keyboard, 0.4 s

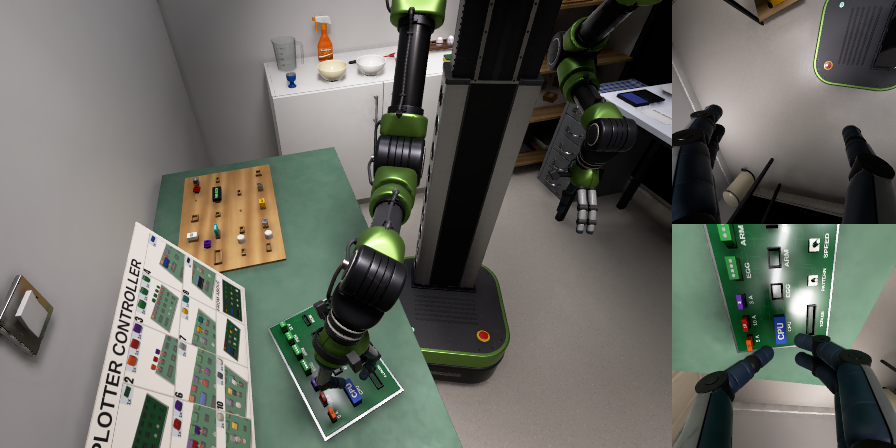R -3 649 300, 10 99 3, 84 -10 53, 22, tips 0 -20 145, 12 19 146, -12 19 146. L 589 701 736, -5 93 -36, 12 37 92, 126, tips 0 75 145, 12 -74 147, -12 -74 147. Base. Camera 1594, -3 69 72, 100 4 0

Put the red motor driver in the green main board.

-
